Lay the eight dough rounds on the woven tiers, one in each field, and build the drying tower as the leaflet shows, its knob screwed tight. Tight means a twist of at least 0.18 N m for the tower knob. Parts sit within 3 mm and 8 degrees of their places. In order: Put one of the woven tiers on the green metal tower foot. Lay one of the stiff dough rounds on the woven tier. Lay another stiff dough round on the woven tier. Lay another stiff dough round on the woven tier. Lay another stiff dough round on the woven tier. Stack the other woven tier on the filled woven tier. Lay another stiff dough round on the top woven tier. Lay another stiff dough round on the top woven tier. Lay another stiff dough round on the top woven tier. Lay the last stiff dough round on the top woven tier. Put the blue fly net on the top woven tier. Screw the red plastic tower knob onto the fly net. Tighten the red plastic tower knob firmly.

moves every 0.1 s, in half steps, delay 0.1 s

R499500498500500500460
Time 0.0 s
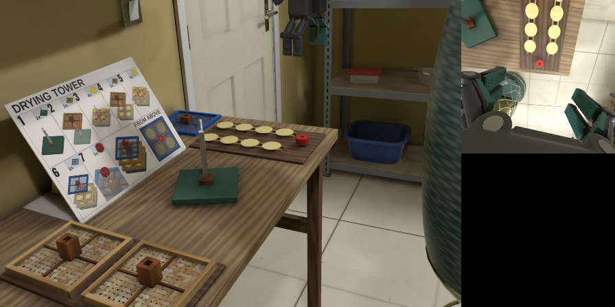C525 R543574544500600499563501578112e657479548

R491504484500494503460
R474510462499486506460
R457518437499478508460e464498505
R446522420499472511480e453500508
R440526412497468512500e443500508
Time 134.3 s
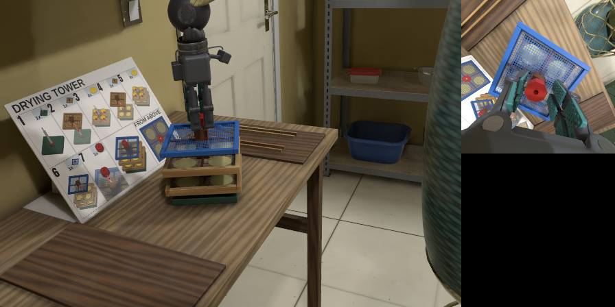C525 R476596495500600500529500404048e561453490

R499502506500390500500
R498500501500388500500e526540583
R499498498500388500500e526544583
R500500500500390500500e524546577
R500502503500390500500e519548571
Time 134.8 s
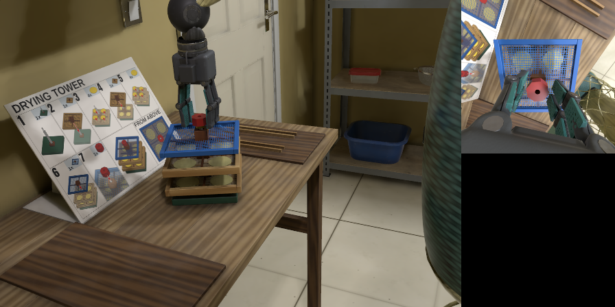C525 R476596496500600500597500477048e568463513

R500502500500388500500e518550567
R499500498500388500500e517552562
R499500498502390499500e515552556
R500500500502388499500
R500502497500388500500e512548546
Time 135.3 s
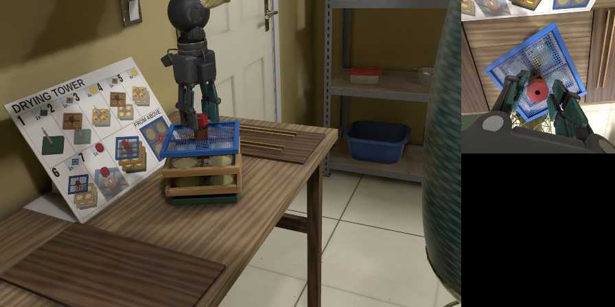C525 R476596496500600500569500572048e573476530

R500500497500388500500e511550544
R500500500500388500500
R500500500500388500500e508546534
R499502498502392499500e507546532
R499502498502392499500
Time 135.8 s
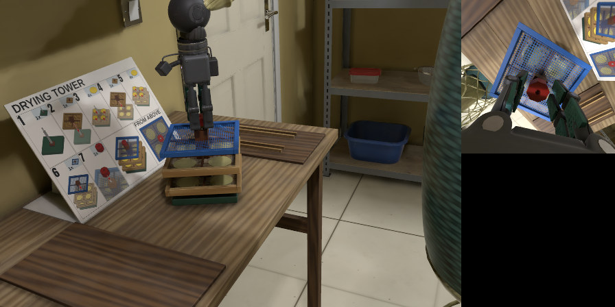C525 R476596496500600500472500596048e576488541

R499500498500394500500e505538524
R500500497500394500500e505540524
R502500499500392500500e504540522
R500500500502392499500e503534518
R499502498502394499500e502534516
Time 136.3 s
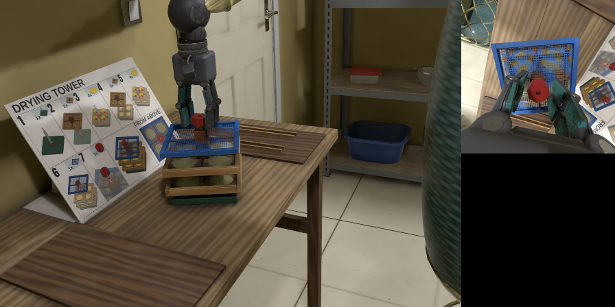C525 R476596496500600500404500528048e578499548

R500500497500394500500
R500500497500394500500e504532515
R500500500502394499500
R499500498500412500460e500526510
R499500498500442500460
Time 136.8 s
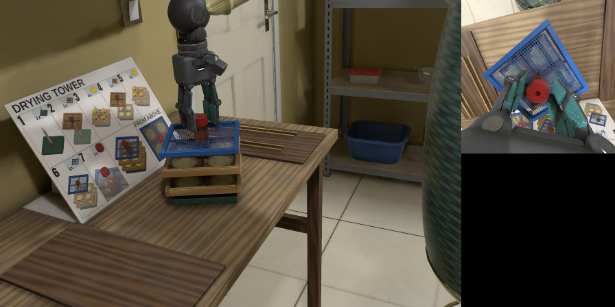C525 R476596496500600500423500437048e578507551

R500500497500470500460
R499500498500488500465
hold
hold
hold
hold
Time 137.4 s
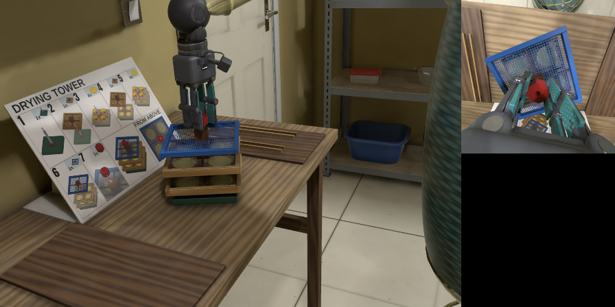C525 R476596496500600500437500422034e579509552

R499500498500546500500e498494497
R499500498500590500500
R500500500500606500500e499472488
R500500500500604500500
R500500500498606501500e499474488
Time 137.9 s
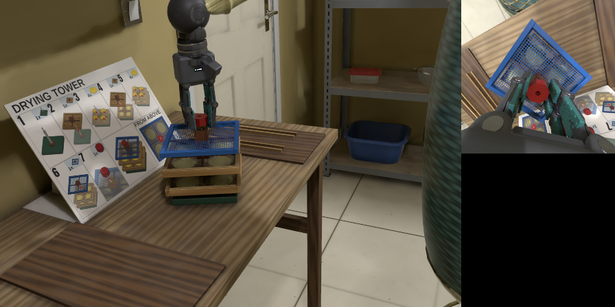C525 R476596496500600500404500473034e578505551

R500500500498606501500
R501500502500606500500e499468486
R501500502501606502500
R501500502501606502500e498466481
R503500500500606500500
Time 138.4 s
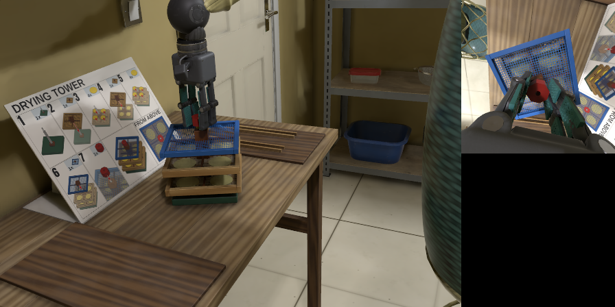C525 R476596496500600499424500565034e577497546

R503500500500606500500e496462475
R503500500500608500500e494458472
R503500500500610500500e493458470
R503500500500612500500
R503500500500612500500e492454463
